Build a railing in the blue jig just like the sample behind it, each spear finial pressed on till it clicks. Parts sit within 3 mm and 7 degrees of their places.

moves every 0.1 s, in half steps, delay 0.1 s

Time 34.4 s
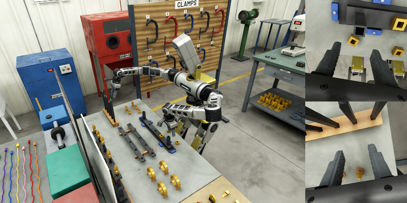C532 R407709612471594483448500586040e478673665 L527723504512599506461499592050e575650458

L539572516495530513500e507524492
L525574510495528513500e497530495
L512562505496522511500
L504536503498512505500
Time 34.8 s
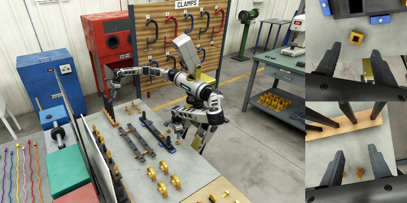C532 R407709612471594483448500586040e478672665 L535736508502600501482499598050e578655456

hold
hold
hold
L499528498
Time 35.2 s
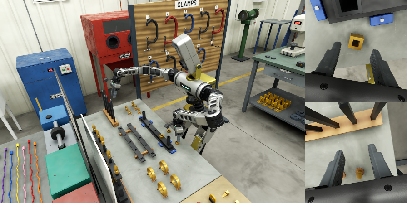C532 R407709612471594483448500586040e478672665 L536741508500600500487500599050e577657456

L499554498
L502554499
L500538500
L500520500
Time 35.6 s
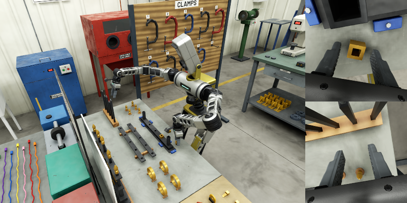C532 R406709612471594483448500586040e478672665 L536750508500600500487500599050e574662456

hold
hold
hold
L500500500500500500460
L500500500500500500460
